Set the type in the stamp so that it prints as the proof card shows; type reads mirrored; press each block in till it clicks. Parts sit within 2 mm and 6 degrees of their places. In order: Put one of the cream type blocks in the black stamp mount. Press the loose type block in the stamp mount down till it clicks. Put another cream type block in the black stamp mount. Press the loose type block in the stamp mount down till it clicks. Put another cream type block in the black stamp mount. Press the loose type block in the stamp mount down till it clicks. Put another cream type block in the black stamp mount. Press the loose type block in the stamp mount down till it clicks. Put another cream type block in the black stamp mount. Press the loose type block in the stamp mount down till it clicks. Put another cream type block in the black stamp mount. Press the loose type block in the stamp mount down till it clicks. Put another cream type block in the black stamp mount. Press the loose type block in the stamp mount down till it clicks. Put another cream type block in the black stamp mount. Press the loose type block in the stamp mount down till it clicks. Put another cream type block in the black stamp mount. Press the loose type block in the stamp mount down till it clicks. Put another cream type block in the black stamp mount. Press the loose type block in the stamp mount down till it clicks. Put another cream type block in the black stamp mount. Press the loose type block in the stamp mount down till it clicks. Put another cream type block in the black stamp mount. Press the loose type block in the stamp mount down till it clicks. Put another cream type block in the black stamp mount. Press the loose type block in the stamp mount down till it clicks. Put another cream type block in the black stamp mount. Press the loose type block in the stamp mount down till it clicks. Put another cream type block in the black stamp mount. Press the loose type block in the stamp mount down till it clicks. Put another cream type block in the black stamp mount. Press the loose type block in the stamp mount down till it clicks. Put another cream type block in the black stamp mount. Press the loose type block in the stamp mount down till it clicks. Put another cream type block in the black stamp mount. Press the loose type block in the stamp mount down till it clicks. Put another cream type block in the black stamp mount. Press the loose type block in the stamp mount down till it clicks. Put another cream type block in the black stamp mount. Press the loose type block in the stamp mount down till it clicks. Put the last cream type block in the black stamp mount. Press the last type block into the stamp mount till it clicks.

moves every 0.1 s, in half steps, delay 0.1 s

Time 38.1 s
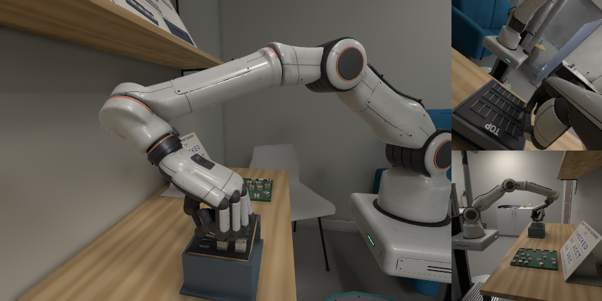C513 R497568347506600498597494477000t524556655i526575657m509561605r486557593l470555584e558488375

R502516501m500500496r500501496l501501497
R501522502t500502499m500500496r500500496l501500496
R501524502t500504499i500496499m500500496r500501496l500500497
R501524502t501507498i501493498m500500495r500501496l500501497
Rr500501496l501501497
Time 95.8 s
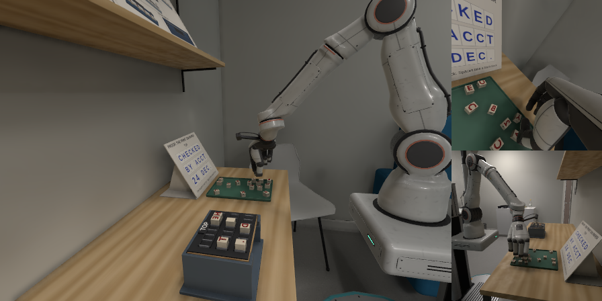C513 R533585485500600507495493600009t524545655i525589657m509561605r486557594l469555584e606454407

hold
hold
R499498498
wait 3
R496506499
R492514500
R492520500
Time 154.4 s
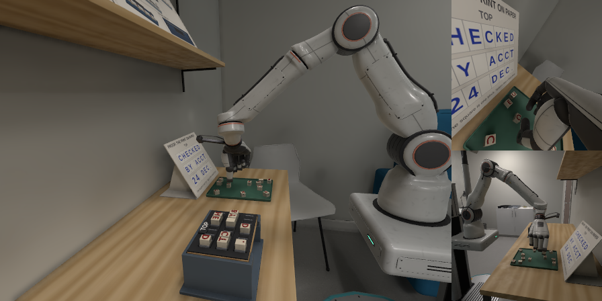C513 R505585472501600506516493598009t525545654i525589656m509562605r486557593l470555585e584463408

hold
hold
R503498497
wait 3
R496506501
R492514502
R492520502
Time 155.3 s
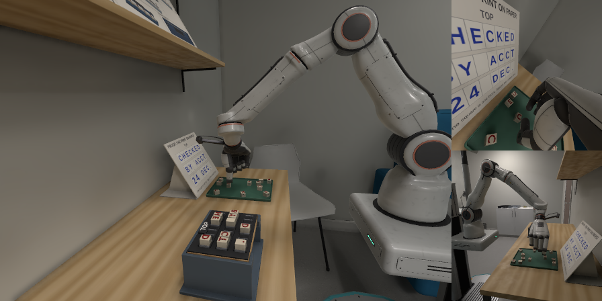C513 R504586472501600506516493598009t525545654i525589656m509562605r486557593l470555585e583464408

R496520501
R500518500
R502514499
R502510499
R502506499
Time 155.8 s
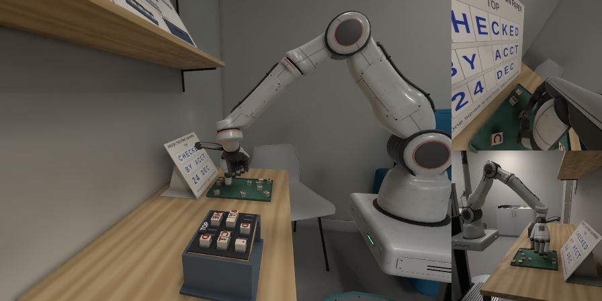C513 R504591472501600507516493598009t525545654i525589656m509562605r486557593l470555585e580466409

hold
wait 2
Rt500505500i500495500
hold
Ri501495500
Rt500498500i500498500
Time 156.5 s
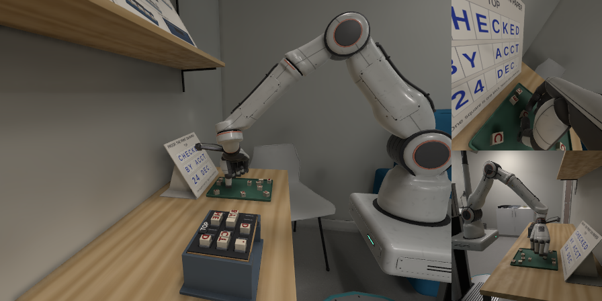C513 R504591472501600507516493598003t525549654i525585657m509562605r486557593l470555585e580466409

Rt500500499i500497498m499500499r500500499l500500499
Rt500502499m500500496r500500497l500501497
Rt500504499i500496499m500500495r500500496l501500496
Rm500500495r500500496l501501496
Rt501505498i501496498m500500496r500501496l501501496
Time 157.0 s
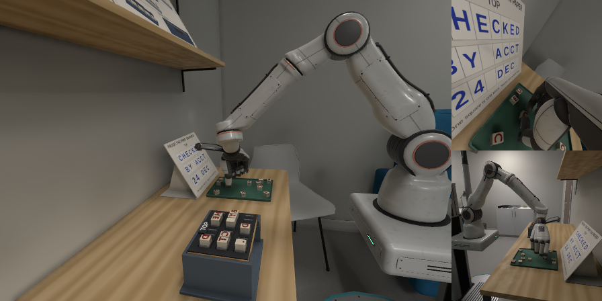C513 R504591472501600507516493598003t524548654i525583656m509562601r486557590l470556581e580466409

Rt501506498i501495498m500500496r500501496l500501497
Rt501507498i501494498m500500496r500501496l500501497
R502496499t501507497i501493497m500500496r500501497l500501497
R502488499t501508497m500501496r500501497l500501497
R501472496
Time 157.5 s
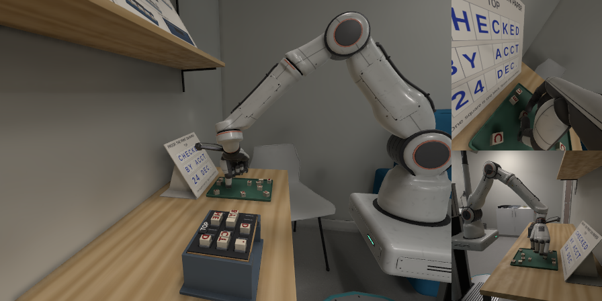C513 R504591472501600507516493598003t525548655i525583657m509562594r486558584l469558576e580466409

R500452485500504500500m500501497r500501497l500501497
R499436465500514500500t500505498i501495498m500501497
R495426435500526500500i501496498m500501499r499502499l501500499
R494428408499540498500i501495498
R493436388499556498500t501506497i501494497r499501499
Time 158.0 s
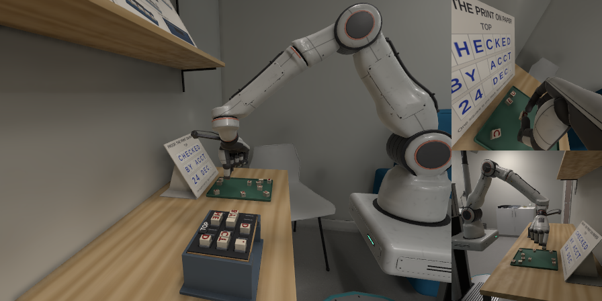C513 R503576462501600507530493595004t524548655i526583657m509564590r486560581l469559573e584463403

R492454380499564496500t501507497i501493497m500500499l500501500
R491464374497564497500t501508497
R490474372497564497500i501492496r500501499
R490478372497566497500
R490486370496566499500t501508496
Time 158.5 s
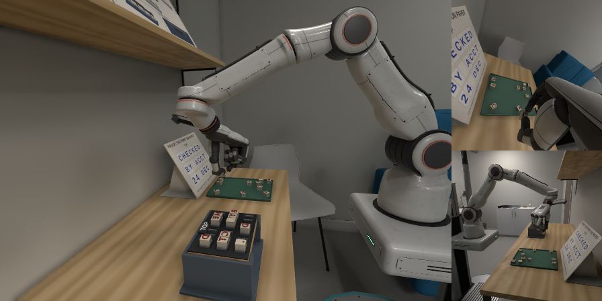C513 R500564428505600506578493562004t524548655i525583657m509564589r485561580l469560573e571471395

R490490372496566499500
R492494372496566499500
R492498370496566499500
R492502380496562499500
R492506401496554501500
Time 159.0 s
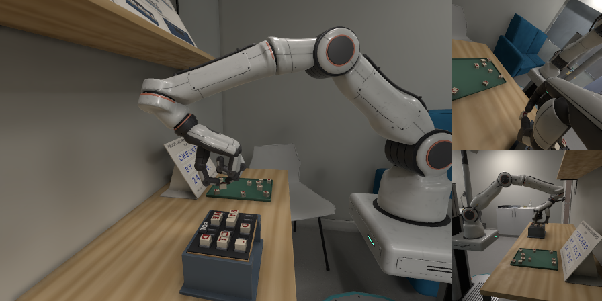C513 R497562393507600502600493505004t524548655i525583657m509564589r485561580l469560573e560482389

R494508425494544502500
R498508445494532502500
R499506467494518502500
R500504485
R501502498
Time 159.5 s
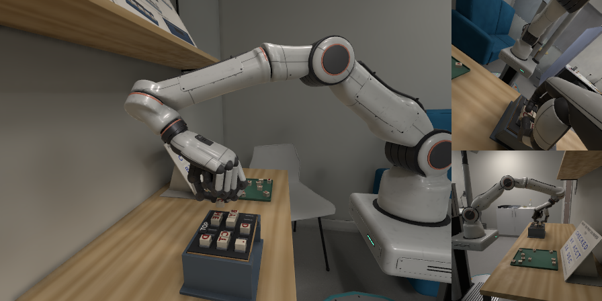C513 R495564376507600499597493476004t524548655i525583657m509564589r485561580l469560573e559484388

Rt501507497i501493497
Rt501505498i501495498l500500499
Rt501504498i501496498m500500501r500499500l501499500
Rt500504498m500500502r500499501l501499501
Rm500499502r500499502l501499502
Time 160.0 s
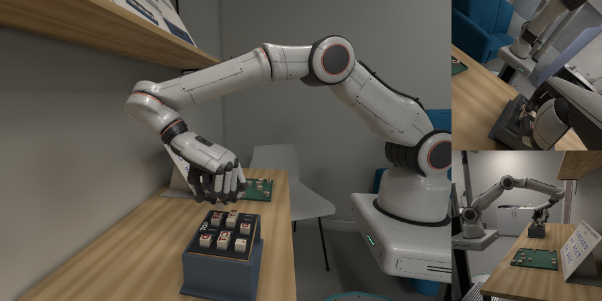C513 R495565376507600498597493476004t525548655i526583657m509564590r486560580l469559572e559484388

Rm500499502
R503498503
hold
hold
hold
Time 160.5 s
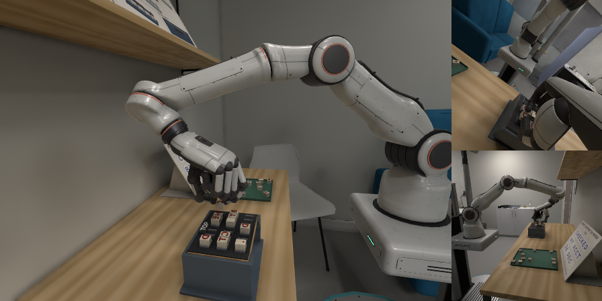C513 R495565376507600498597493476004t525548655i526583657m509563592r486560582l469558574e559484388

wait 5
R502500499506502500500
R501502496512504499500
R500504494510504499500l501500501
R501506498506502500500
R502508501
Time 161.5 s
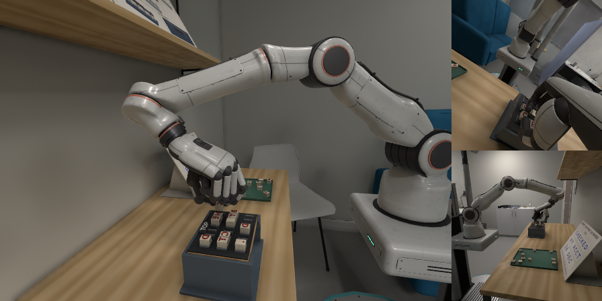C513 R495566376507600505596494473004t525548655i526583657m509563592r486560582l469558575e558485386

R502512501500500500500
R502512501
R502508501
hold
hold
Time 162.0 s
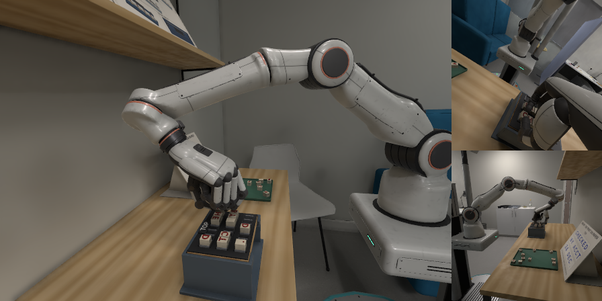C513 R495569376507600505596494473004t525548655i526583657m509563592r486560582l469558575e557486386

hold
R500500500
R500502500
R502504499
R502504499
R502504501
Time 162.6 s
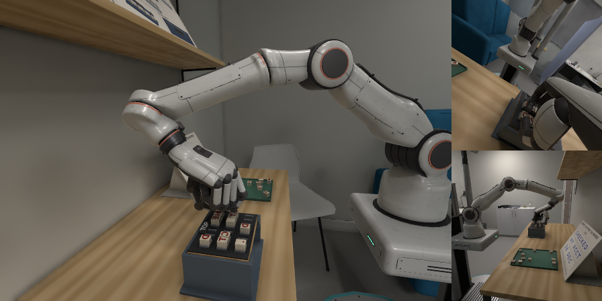C513 R495570375507600505596494473004t524548655i526583657m509563592r486560582l469558575e557486386

R502504501
Rt501505498
Rt501506498i501495498m500501499r500501499l500500499
Rt501507498i501494498m500501498r500501498l500501498
Rt501507497i501493497m500501498
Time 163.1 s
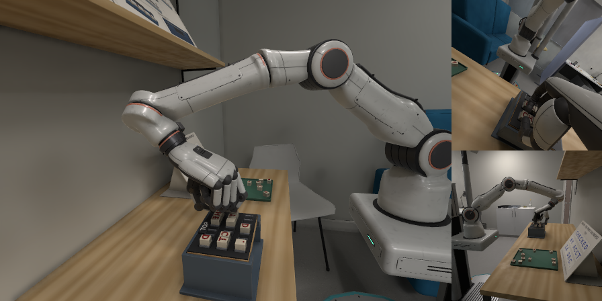C513 R495570375507600505596494473004t525548654i526583657m509564591r486561581l469559574e557486386

Rt501506498i501495498m500500499
R502500501t500502499i500498499m500500501r500500501l500499501
Rt500499500i500501500
R502498501t500498500
R503494503i500502500
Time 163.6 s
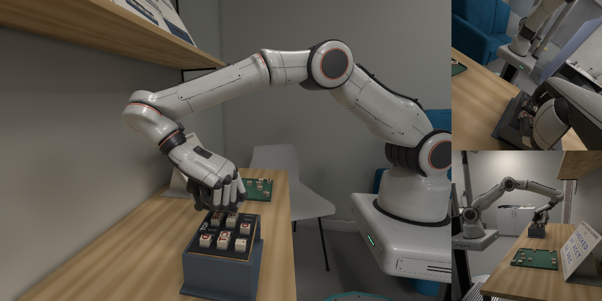C513 R495570375507600505596494473005t525547654i526584657m509564591r486561581l468558574e557486386

R504488507492500502500
R505484509486502504500t500504500i500497500m500498514r500497512l502497511
R504486507490502501500t500506500i500495500
R503494503496500499500i500495500r500498509
Rt500504500i501495500
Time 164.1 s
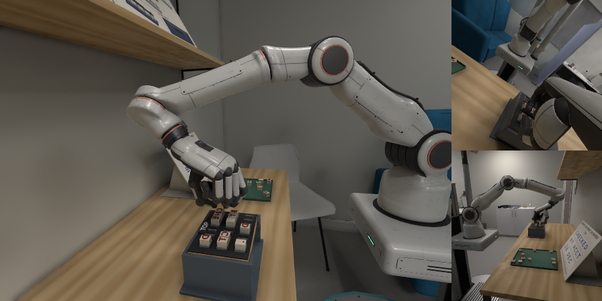C513 R495567376506600498596493473000t525552654i526581657m509562605r486557593l470555584e558484388

Ri501495500
R502500501t500503500i501495500
R502502501t500504500i500496500
R502504501t500504500
R502506501t500504500
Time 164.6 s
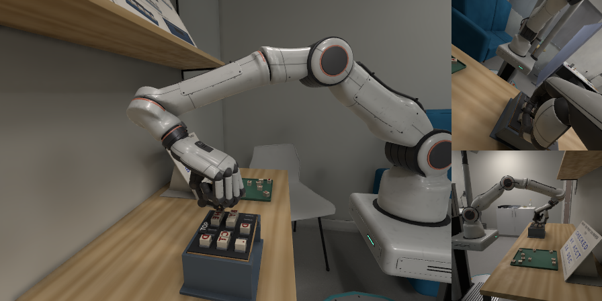C513 R495568376506600498596493473000t525556655i527575657m509562605r486557594l470555585e558485388

R502512501t500501499i500497499r500500499l500500499
R502518501t500501499i500497499m500500497r500501497l500501497
R502522501t500504498i501495498m500500495r500500496l501500496
R501524502t501507497i502492497r500500496l501501496
R501524502m500500495r500500496l501501496
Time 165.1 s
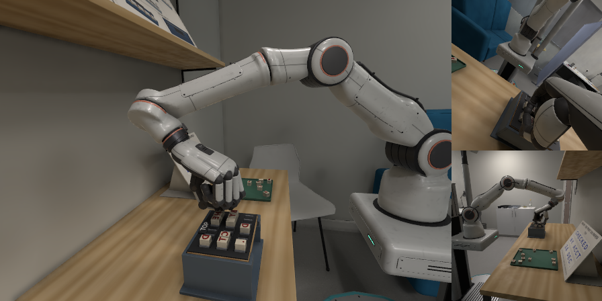C513 R495570376506600498596494472000t525557653i527574655m509562601r486557590l470556581e558485388

Ri501493498m500500496r500500496l501501497
Rm500500496r500501496l500501497
Rm500500496r500501496l500501497
R503520503m500500496r500501496l500501497
R503510503m500500496r499501496l500501497
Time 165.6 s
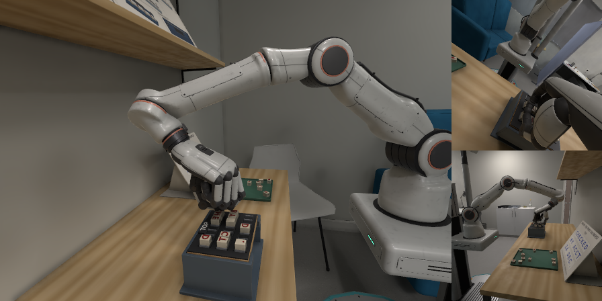C513 R495570376505600499596494472000t525557653i528573655m509562594r486558583l470558575e558485388

R503498503m500501496l500501497
R503492505r499502498l500501498
R508486512m500502498
R517482526500502500500r500502499
R529480546500504500500
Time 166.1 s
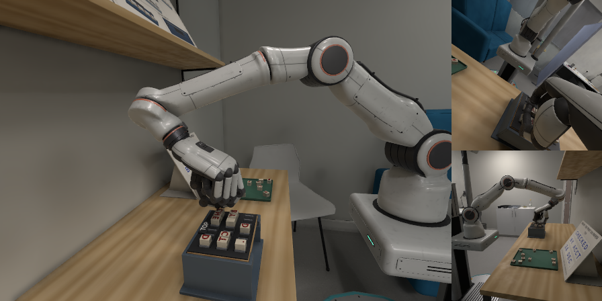C513 R497567379506600498596494472000t525557654i528573656m509564589r486560580l469559572e560483389

R544484571500510500500t500502498i500499498m500499504r500500502l501499502
R554490591500516500500t500494501i499508500m500497510r500499505l501498505
R561496604500522500500t500489501i498514501m499499509r500499508l502496508
R562502606499528498500t500489501i498513501m499500506r500498506l501498509
R562508606499530498500m500500503r500499503l500499506
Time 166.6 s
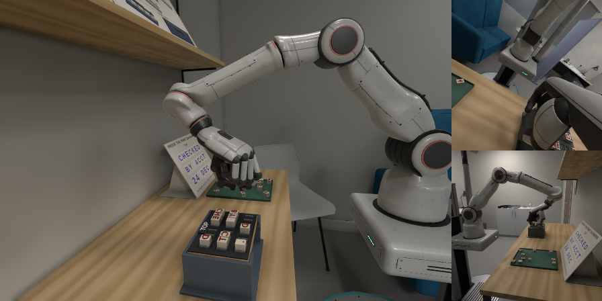C513 R510566403505600497590494457006t525547655i526586657m509562599r486559588l470555581e572471401

R562512606499530498500m500500503r500500503
R561516604501530498500m500500503r500500503l500500502
R559522604501530498500m500500503r500500503
R559530602501530498500m500500503r500499502
R557538596502530499500m500500503r500499502
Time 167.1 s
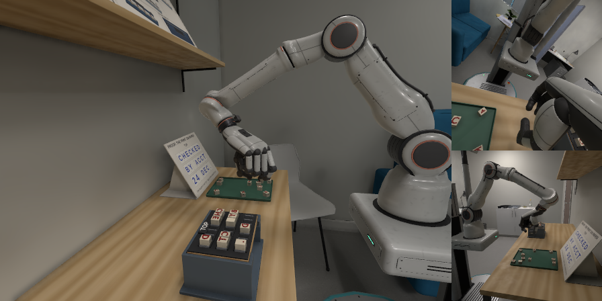C513 R526572431505600495573493433009t525545655i525589657m509562604r486558592l469556585e581467415

R548544578502526499500
R537544560502522499500
R523540537502516499500
R513532517502510499500
R505520505
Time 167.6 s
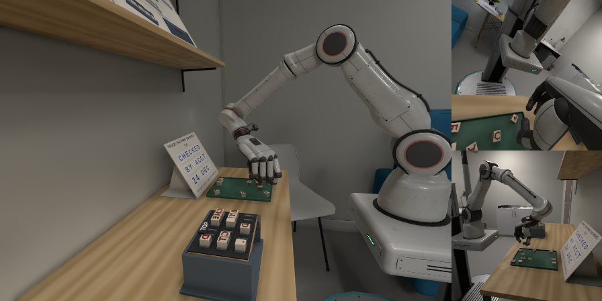C513 R535583445505600494559492420009t525545655i525589657m509562605r486557593l470556585e582470424

R502508501
R502502499
R502500499501500502500
hold
hold
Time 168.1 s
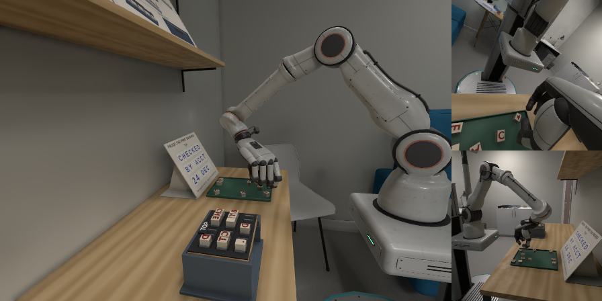C513 R535585446504600495559493420009t525545655i525589657m509562606r486557593l470556585e582470424

hold
hold
hold
R501500498
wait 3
R506506500500502500500
R509514504500504500500
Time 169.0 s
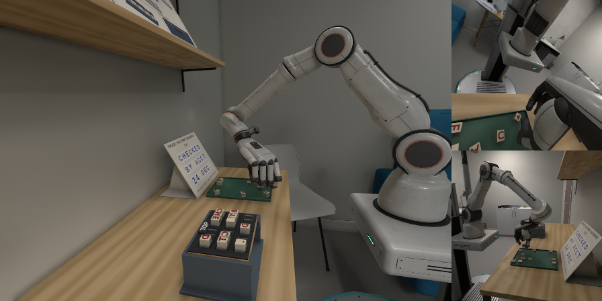C513 R535585445504600495559493419009t525545655i525589657m509562606r486557593l470556585e582470424

R512518505500504500500
R510520506
R507518502
R504516499
R502510499
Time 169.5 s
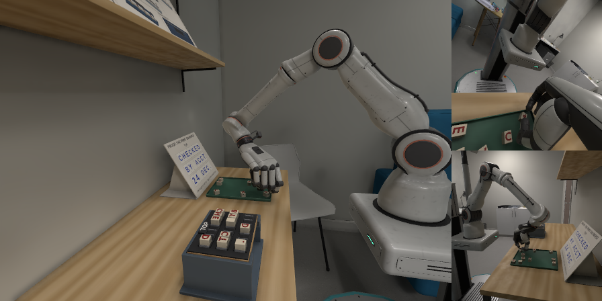C513 R537591447504600495557493418009t525545655i525589657m509562606r486557593l470556585e581471426

R502506499
hold
hold
Rt500503500i500497500
Rt500505500i500495500
Ri500495500
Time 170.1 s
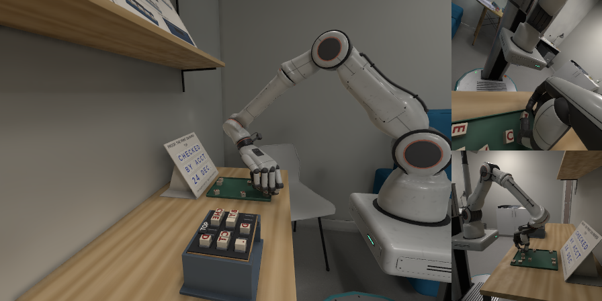C513 R537592447504600495557493418005t525547655i525586657m509562606r486557593l470556585e580471426

Rt500503500i501495500
Rt500499499i500498499
Rt500502498i500497497m500500497r500500498l501500498
Rm500500495r500500496l501500496
Rt500504499i500497499r500500496
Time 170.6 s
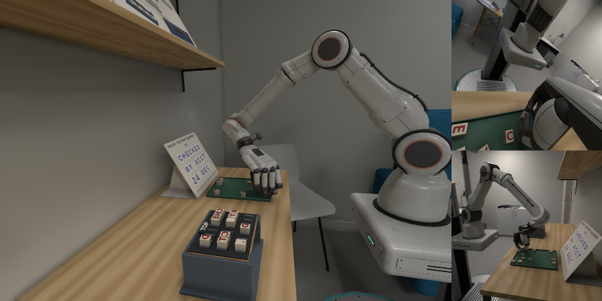C513 R537592447504600495557493418004t525548654i525584656m509562602r486557591l470556583e580471426

Ri500496499m500500495r500500496l500500496
Rt501505499i501495499m500500496r500501496l500501497
Rt501505498m500500496r500501496l501501497
Rt501506498i501494498m500500496r499501497l501501497
R502494499t501507497i501493497m500500496r499501497l500501497
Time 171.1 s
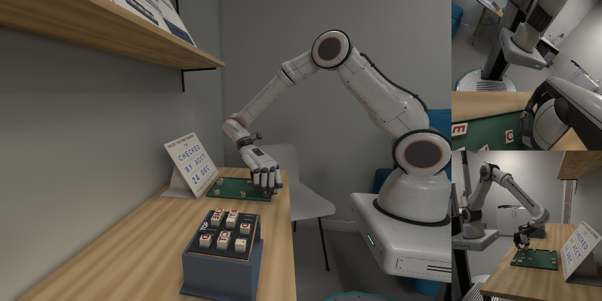C513 R537591447504600495557493418003t525548655i526583657m509562595r486558585l470557577e580471426

R499484498t501508497m500501496r500501497l500501497
R498464492
R495448483500498500500i501492497m500501497r500501497l500501498
R490434461500492500500
R483426438500486500500m500501498r499502498l500501498
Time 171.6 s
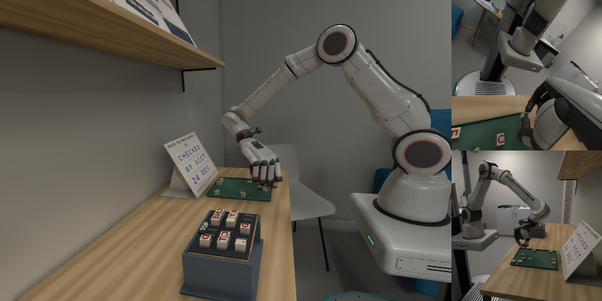C513 R535581442504600495560494420004t525548655i525583657m509563590r486559580l469559573e584467421

R476430417500478500500
R473442406499474498500
R468456397499474498500
R467466395499474498500
R468472390498472499500
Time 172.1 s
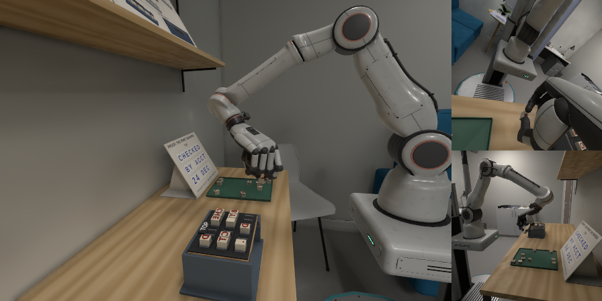C513 R527566417505600497576494436004t525548655i525583657m509564589r486561580l469559572e585463407

R468478389498472499500
R466484389498472501500
R466488389498474501500
R468494390498474501500
R469498392498474501500
